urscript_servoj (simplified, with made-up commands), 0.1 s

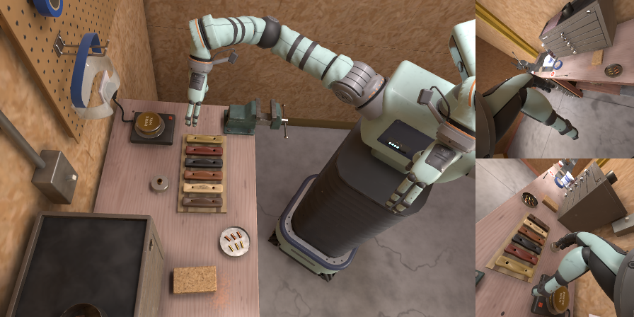R joints -14 88 48 90 135 -105 12, 377 -555 175, -8 -3 -100, 94 33 -8, 81, tips 13 -10 102, 18 90 102, 3 93 102. L joints 153 39 -89 87 -103 105 -134, 402 -55 374, 0 0 -100, -100 0 0, 81, tips 13 10 103, 18 -89 104, 3 -89 105. Torso joints 227. Camera 828 -218 915, -46 -19 -87, -56 82 11
right: servoj([-0.2372, 1.5409, 0.8401, 1.5747, 2.3579, -1.8388, 0.2045])
right: rq_move(0)
right: set_thumb([0.013, -0.010, 0.102])
right: set_index([0.018, 0.090, 0.102])
right: set_middle([0.003, 0.093, 0.102])
left: servoj([2.6790, 0.6869, -1.5557, 1.5228, -1.7958, 1.8339, -2.3433])
left: rq_move(0)
left: set_thumb([0.013, 0.010, 0.103])
left: set_index([0.018, -0.089, 0.104])
left: set_middle([0.003, -0.089, 0.105])
set_torso([0.227])

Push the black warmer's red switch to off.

right: servoj([-0.1090, 1.5685, 0.6099, 1.3762, 2.3857, -1.7932, -0.0740])
right: set_thumb([0.013, -0.013, 0.101])
right: set_index([0.018, 0.093, 0.101])
right: set_middle([0.004, 0.095, 0.102])
left: servoj([2.6790, 0.6866, -1.5559, 1.5222, -1.7953, 1.8344, -2.3442])
